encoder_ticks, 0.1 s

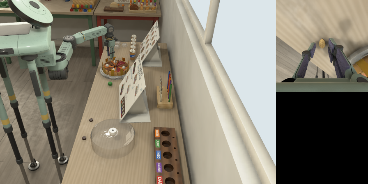R joints -81 97 88 61 85 95 -12, 641 503 34, 0 0 -100, 52 -85 0, 36. Torso joints 601. Base. Camera 369 -1531 1045, 21 80 -57, 97 -24 2
1124,3150,3048,2742,3016,3130,1914,36,601,0,0,2048

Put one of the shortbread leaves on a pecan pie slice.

1122,3141,3053,2747,3021,3121,1911,36,602,0,0,2048
